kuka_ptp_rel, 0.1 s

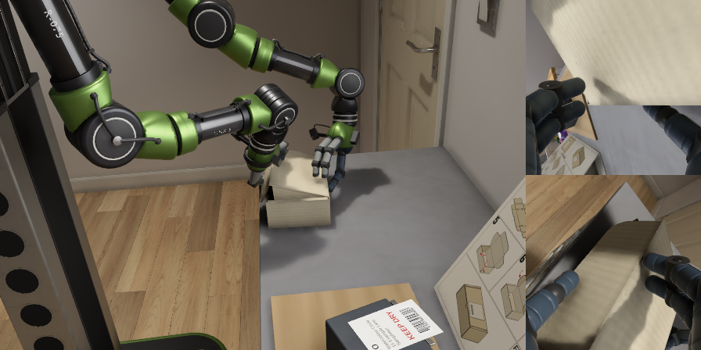R joints -31 4 83 22 -94 -23, 412 115 877, 14 71 -69, 64 46 61, 59, tips 0 -40 146, 12 34 146, -12 36 146. L joints -4 33 34 16 -72 -131, 539 60 858, -48 -68 -56, 40 40 -82, 52, tips 0 36 145, 12 -33 147, -12 -33 146. Torso joints 763. Base. Camera 352 -941 1423, 4 88 -47, 99 -9 -9

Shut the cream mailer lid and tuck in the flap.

R: PTP_REL {A1 0.13, A2 0.05, A3 0.86, A4 0.02, A5 -0.88, A6 0.20}
R: GRIP(36.0)
R: SET_thumb({thumb_x 0.0, thumb_y 3.1, thumb_z -0.2})
R: SET_index({index_x 0.0, index_y -3.0, index_z 0.3})
R: SET_middle({middle_x 0.0, middle_y -3.3, middle_z 0.6})
L: PTP_REL {A1 -0.01, A2 -0.10, A3 0.21, A4 -0.01, A5 -0.09, A6 0.04}
L: GRIP(35.6)
